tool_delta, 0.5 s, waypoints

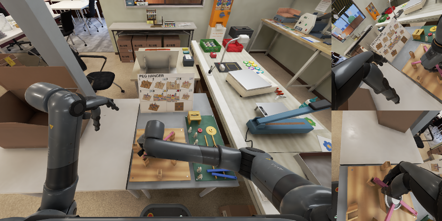R -88 625 272, 22 96 -19, -73 29 62, 7, tips 17 35 124, 25 59 125, 6 59 125, -13 42 56. L -254 418 331, -1 100 -1, -33 -1 -94, 96, tips 17 13 122, 29 -106 123, 6 -107 125, -18 -107 121. Base. Head 0 49. Camera 760, 0 75 66, 100 0 0

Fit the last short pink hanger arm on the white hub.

R500506517499500500493t501511497i500495498m500496498r500500500 L501500500 B500500500
